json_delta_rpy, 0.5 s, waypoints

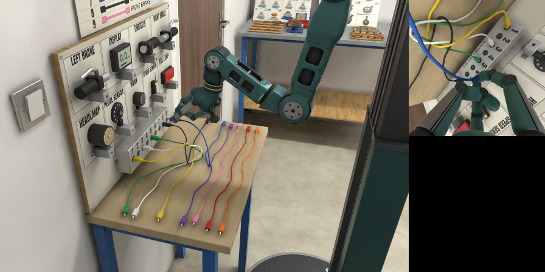R 501 -21 969, 73 14 -67, 64 17 75, 21, tips 0 29 105, 12 7 151, -12 7 151. Base. Camera 116 970 1511, 25 -83 -50, -96 -29 0

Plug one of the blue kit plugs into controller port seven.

{"arm": {"position": {"x": 31.6, "y": -48.9, "z": -59.3}, "rotation": {"roll": 0.1, "pitch": 7.2, "yaw": -13.1}, "grip": 0.05, "thumb": {"thumb_x": 0.0, "thumb_y": 0.0, "thumb_z": -0.3}, "index": {"index_x": -12.8, "index_y": -7.9, "index_z": -7.8}, "middle": {"middle_x": 13.0, "middle_y": -7.4, "middle_z": -7.1}}, "base": {"forward": 0.1, "left": 0.0, "turn_left": 0.0}}
